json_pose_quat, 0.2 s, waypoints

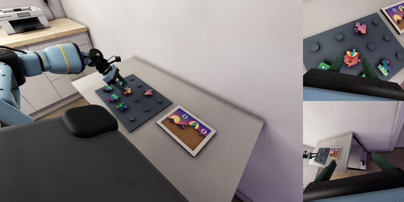R 360 -377 356, 62 46 -63, 31 -89 -34, 110. L 467 560 57, 40 -42 -81, -71 -70 1, 54. Base. Head 44 45. Camera 169 57 502, 51 49 -71, 70 -72 0
{"right": {"position": [0.360, -0.377, 0.356], "rotation": [0.223, -0.900, -0.082, -0.365], "gripper": 0.110}, "left": {"position": [0.467, 0.560, 0.057], "rotation": [0.121, 0.879, -0.367, 0.280], "gripper": 0.054}, "base": [0.000, 0.000, 0.000], "head": [0.769, 0.784]}

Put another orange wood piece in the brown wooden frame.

{"left": {"position": [0.466, 0.566, 0.050], "rotation": [0.127, 0.871, -0.386, 0.277]}}
